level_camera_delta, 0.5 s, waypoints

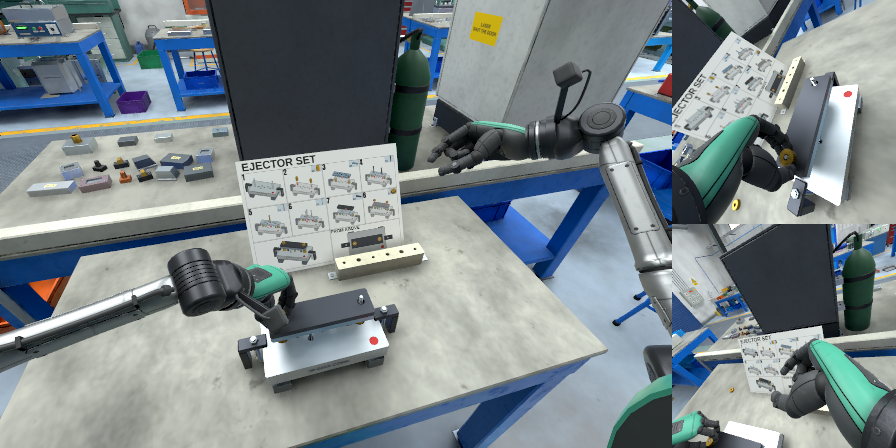R 187 272 488, -82 54 -16, -18 0 98, 16, tips 15 25 124, 15 68 125, 6 44 74, -10 40 66, -22 39 60. L -104 491 319, -1 100 -1, -49 -1 -87, 20, tips 15 -30 124, 24 -65 125, 6 -64 125, -10 -40 61, -21 -40 54. Base. Head -15 39. Camera 636, 0 65 76, 100 -1 0

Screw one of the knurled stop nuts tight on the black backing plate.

R501500500500500500499t500500500i499500500m500500500r500500500l500500500 L504499497499579498485t502484495i499508498m500508497r500499497l500499497 B500500500 E500499
